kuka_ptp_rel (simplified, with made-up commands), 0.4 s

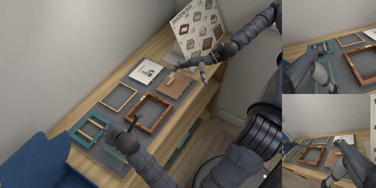R joints 79 64 -105 134 12 -27 134, 433 -63 918, -1 82 -57, 100 1 0, 96, tips 15 -36 106, 21 130 107, 4 130 108, -13 131 105, -31 125 83. L joints 11 36 11 112 55 -84 23, 512 320 876, 2 -45 -89, -100 -8 2, 96, tips 15 18 119, 21 -112 121, 4 -111 123, -13 -112 119, -28 -102 103. Torso joints 637. Camera 93 712 1789, 41 -51 -76, -81 -59 -4

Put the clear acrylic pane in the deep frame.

R: PTP_REL {A1 -0.02, A2 0.04, A3 0.00, A4 -0.01, A5 -0.02, A6 0.05, A7 0.00}
L: PTP_REL {A1 1.80, A2 0.20, A3 8.22, A4 -5.32, A5 13.52, A6 -2.27, A7 -0.70}
